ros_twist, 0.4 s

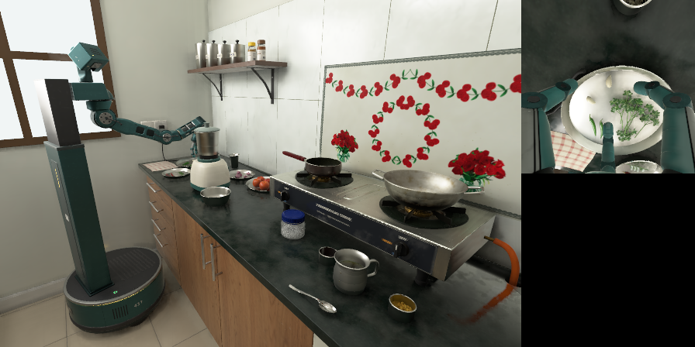R 667 -7 57, 0 0 -100, -31 -95 0, 92, tips 0 -59 153, 45 26 153, -45 26 153. Base. Camera -473 -1581 503, 72 63 -30, 65 -76 0

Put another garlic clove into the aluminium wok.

twist: {linear: {x: 0.020, y: 0.000, z: -0.016}, angular: {x: 0.00, y: 0.01, z: 0.15}}
gripper: {position: 0.061}
thumb: {thumb_x: 0.000, thumb_y: 0.027, thumb_z: 0.000}
index: {index_x: -0.030, index_y: -0.017, index_z: 0.000}
middle: {middle_x: 0.030, middle_y: -0.017, middle_z: 0.000}
cmd_vel: {linear: {x: 0.000, y: 0.000}, angular: {z: 0.000}}
